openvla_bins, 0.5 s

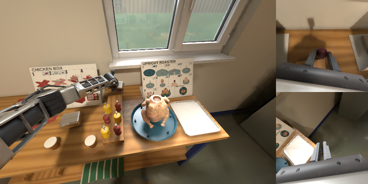R 563 73 345, 33 26 91, 84 36 -41, 10. L -148 -25 750, 8 22 97, 99 9 -10, 36. Base. Head 6 41. Camera 556, 0 -75 -66

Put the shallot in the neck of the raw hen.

128 128 128 128 128 128 23 189 130 54 128 146 142 71 128 128 128 128 128
